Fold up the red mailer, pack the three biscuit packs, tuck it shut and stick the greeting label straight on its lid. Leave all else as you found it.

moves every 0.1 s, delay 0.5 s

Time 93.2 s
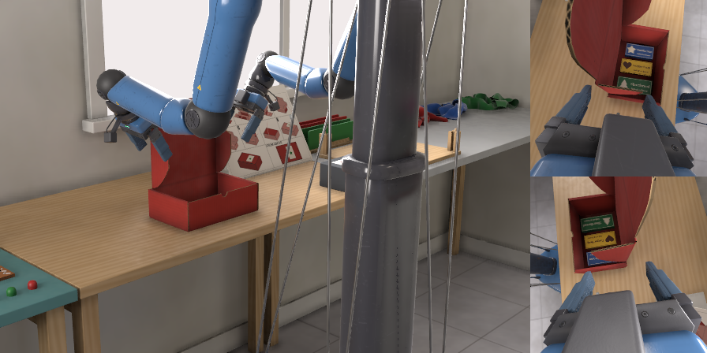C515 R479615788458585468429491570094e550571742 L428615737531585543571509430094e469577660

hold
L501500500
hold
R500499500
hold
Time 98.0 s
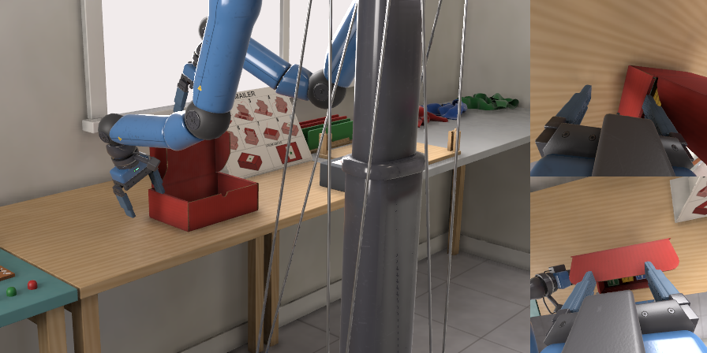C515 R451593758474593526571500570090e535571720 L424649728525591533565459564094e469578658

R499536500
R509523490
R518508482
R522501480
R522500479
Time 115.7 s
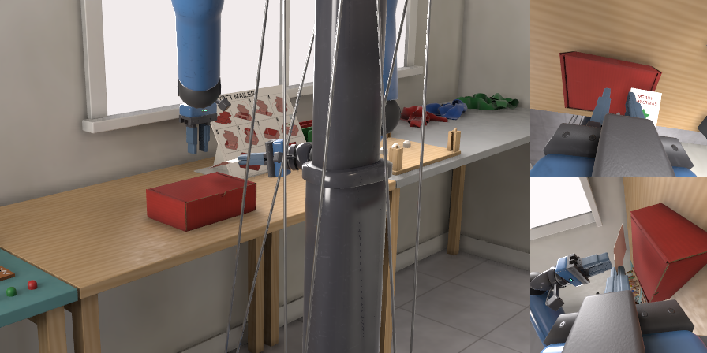C515 R481628756406512533509599490000e563579674 L455623763497600502571501570030e464565682

hold
R499501500 L500502500
R497509501 L499515499
R495517501500501500500 L498528499
R497518499 L499534499
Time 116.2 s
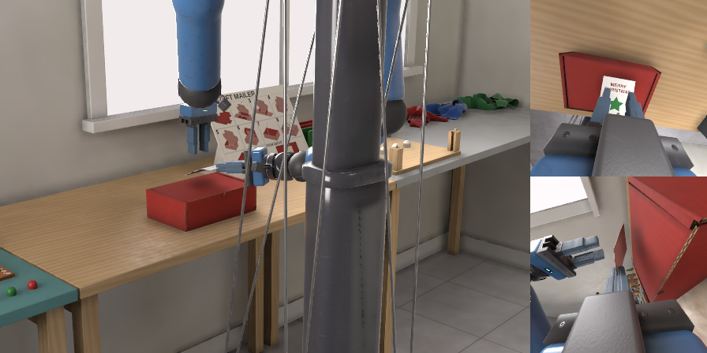C515 R470630749406509533507599492000e567580679 L456623763497600502571501570030e464565682

R500515498 L499532500501500500500
R502512498 L500526499
R502508499 L501519499
R501504500 L501515500
R500501500500500500512 L500512500
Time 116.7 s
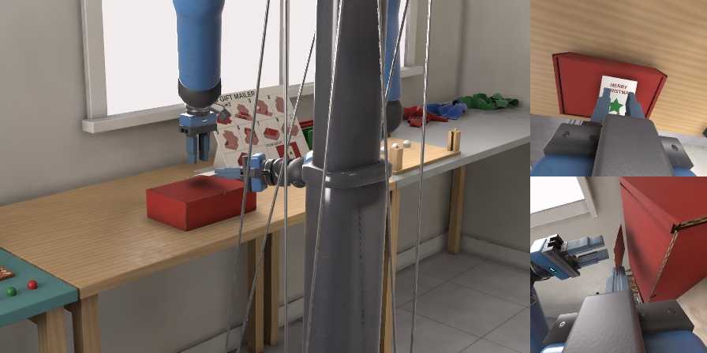C515 R468634749406509533507599492000e566580681 L455632763497600502571501570030e463565682

R500500500 L500507500
R501500498 L500507500
R506499494
R511498490
R519496484
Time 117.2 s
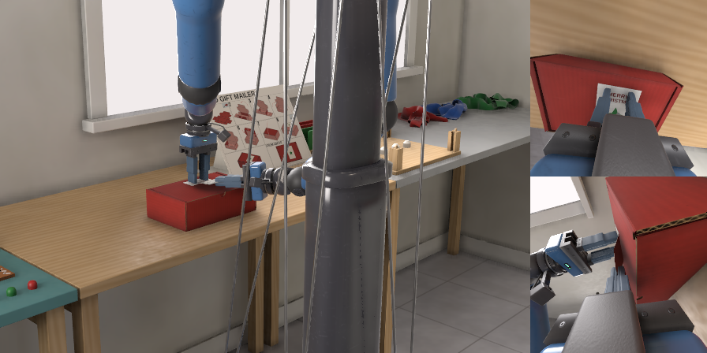C515 R469639749406509533507599492000e563581684 L455644762497600503571500570029e463564684

R527492479500502500500 L500505499
R535487483500507500500 L503498496
R541483489500512500540 L508491491
R545480493500515500540 L515492485
R547479494501516500540 L520500480
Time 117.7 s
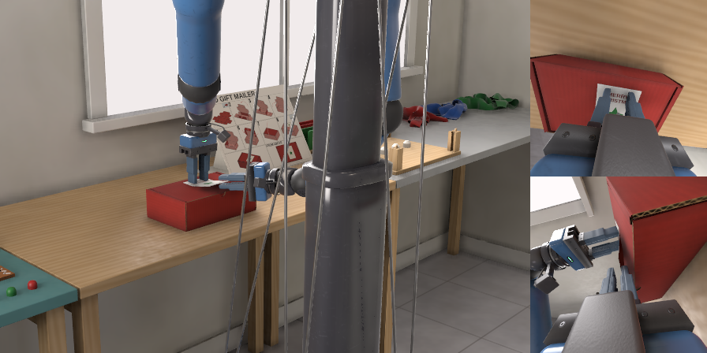C515 R472638745406509533507599493012e565580681 L455644763497600503571500570029e463563685

R543480495501515501540 L514509486
R535484497500513501540 L504513495
R520492500500508500540 L499510500
R506499502500503500540 L499506500
R500501503500501500530 L502498498
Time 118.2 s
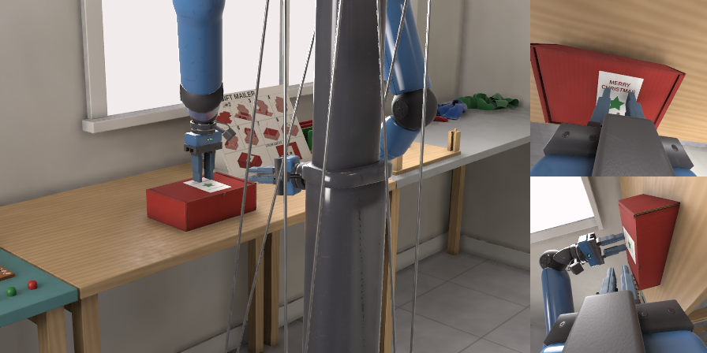C515 R494630737414510550506599491013e580573662 L460642758497600503571500570030e465567679

L506491494
L513492487
L519500480
L514509485
L505513495
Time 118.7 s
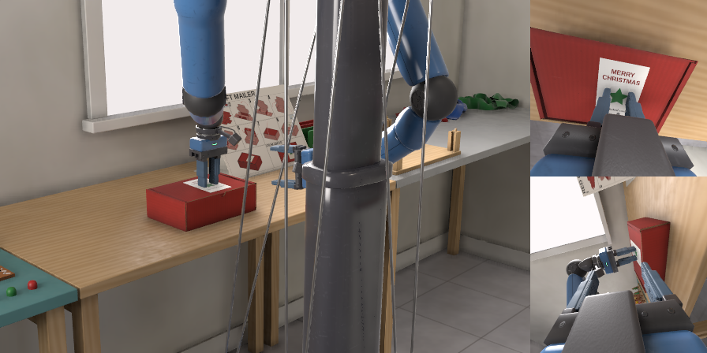C515 R506625735423510563504599490092e588565651 L463644755497600503571500570030e466570675

L500509500
L499505501
L499495501
L499480501500499500540
L500462501500499500540
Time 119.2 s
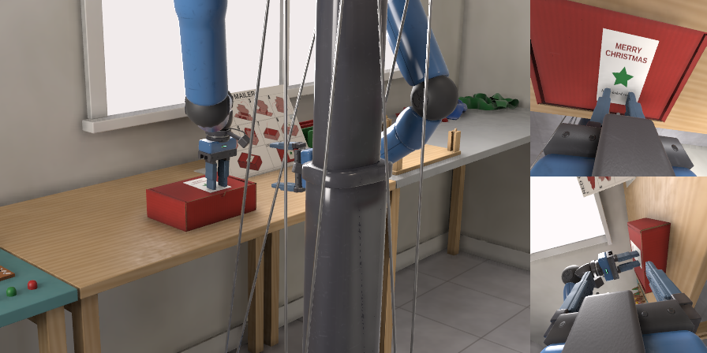C515 R506624735423509563504599491094e588565652 L469645748497600503571500570030e469573668

L500453499500500500540
L500453498500500500540
L500461499500500500540
L500478501500500500537
L500493501
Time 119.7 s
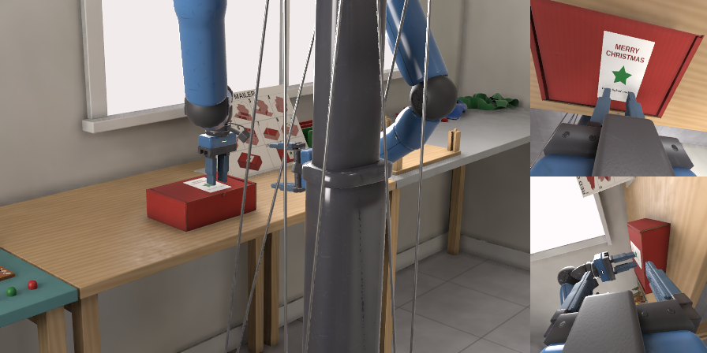C515 R506625736423510563504599490094e588565652 L469639749497600502571500571030e468573668

hold
hold
hold
hold
hold
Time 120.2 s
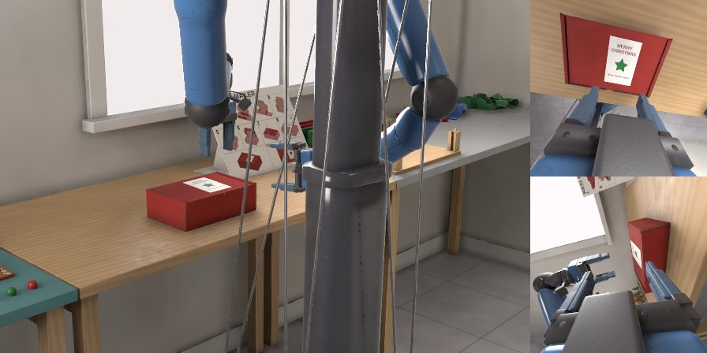C515 R506625735423509563504599491094e588565652 L469620748497600503571500571075e468573668

hold
hold
hold
hold
hold
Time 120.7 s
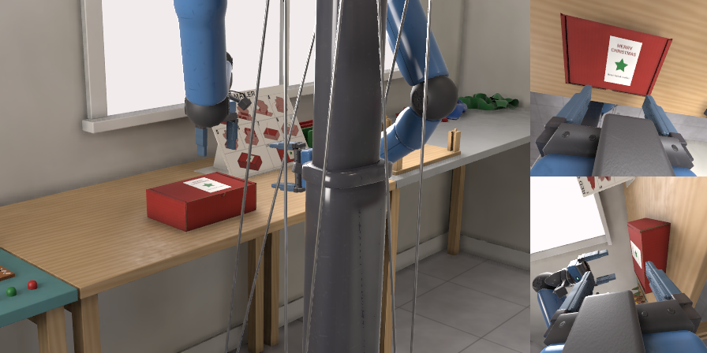C515 R506625735423509563504599491094e588565652 L469620748497600503571500571094e468573668

hold
hold
hold
hold
hold
hold
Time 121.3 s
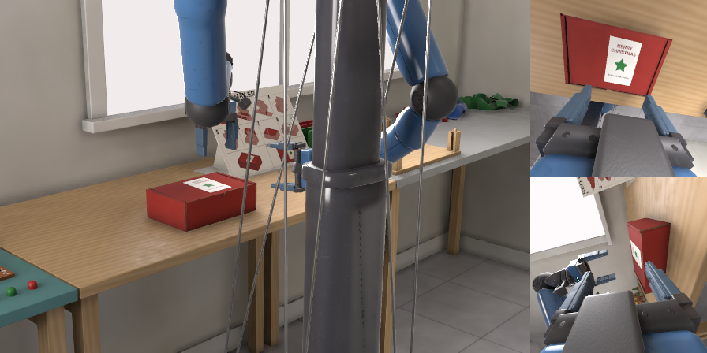C515 R506625735423509563504599491094e588565652 L469620749497600503571500571094e468573668

hold
hold
hold
hold
hold
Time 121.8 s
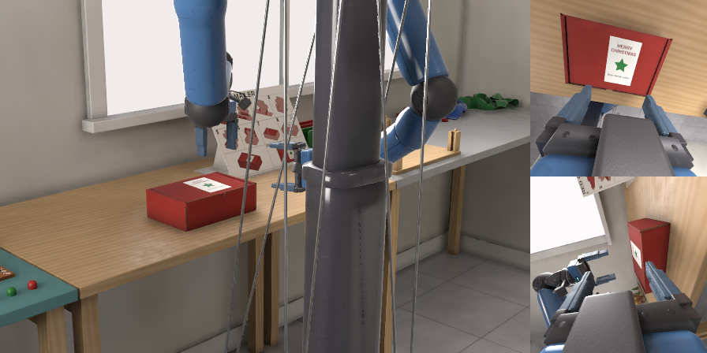C515 R506625735423509563504599491094e588565652 L469620748497600503571500571094e468573668

done
